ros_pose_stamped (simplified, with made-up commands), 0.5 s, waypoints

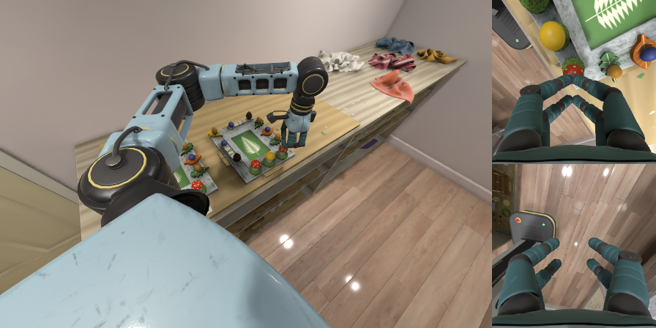R 308 -399 969, 0 0 -100, 19 -98 0, 40, tips 18 -28 131, 19 28 131, -19 28 131, -19 -28 131. L 480 230 938, 0 1 -100, 61 79 0, 0, tips 19 5 128, 19 -9 128, -19 -9 130, -19 4 130. Base. Head 46 53. Camera 103 52 1343, 41 43 -80, 72 -69 0
right_pose: {position: {x: 0.3076, y: -0.3989, z: 0.9691}, orientation: {x: -0.996, y: -0.093, z: -0.002, w: 0.001}}
right_gripper: {position: 0.0399}
right_thumb: {thumb_x: 0.0183, thumb_y: -0.0280, thumb_z: 0.1310}
right_index: {index_x: 0.0186, index_y: 0.0281, index_z: 0.1307}
right_middle: {middle_x: -0.0186, middle_y: 0.0283, middle_z: 0.1310}
right_ring: {ring_x: -0.0186, ring_y: -0.0283, ring_z: 0.1310}
left_pose: {position: {x: 0.4796, y: 0.2299, z: 0.9383}, orientation: {x: -0.321, y: -0.947, z: -0.002, w: 0.003}}
left_gripper: {position: 0.0000}
left_thumb: {thumb_x: 0.0186, thumb_y: 0.0050, thumb_z: 0.1283}
left_index: {index_x: 0.0186, index_y: -0.0094, index_z: 0.1285}
left_middle: {middle_x: -0.0186, middle_y: -0.0089, middle_z: 0.1300}
left_ring: {ring_x: -0.0186, ring_y: 0.0043, ring_z: 0.1299}
base: {forward: 0.0000, left: 0.0000, turn_left: 0.000}
head: {pan: 0.804, tilt: 0.929}

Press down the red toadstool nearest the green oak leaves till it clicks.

right_pose: {position: {x: 0.3079, y: -0.3980, z: 0.9699}, orientation: {x: -0.995, y: -0.101, z: -0.003, w: 0.000}}
right_gripper: {position: 0.0400}
right_thumb: {thumb_x: 0.0183, thumb_y: -0.0278, thumb_z: 0.1311}
right_index: {index_x: 0.0186, index_y: 0.0282, index_z: 0.1306}
right_middle: {middle_x: -0.0186, middle_y: 0.0284, middle_z: 0.1309}
right_ring: {ring_x: -0.0186, ring_y: -0.0284, ring_z: 0.1309}
left_pose: {position: {x: 0.4794, y: 0.2301, z: 0.9426}, orientation: {x: -0.321, y: -0.947, z: 0.000, w: -0.001}}
left_gripper: {position: 0.0398}
left_thumb: {thumb_x: 0.0186, thumb_y: 0.0280, thumb_z: 0.1313}
left_index: {index_x: 0.0186, index_y: -0.0284, index_z: 0.1315}
left_middle: {middle_x: -0.0186, middle_y: -0.0279, middle_z: 0.1311}
left_ring: {ring_x: -0.0186, ring_y: 0.0283, ring_z: 0.1309}
base: {forward: 0.0001, left: 0.0001, turn_left: 0.000}
head: {pan: 0.802, tilt: 0.929}
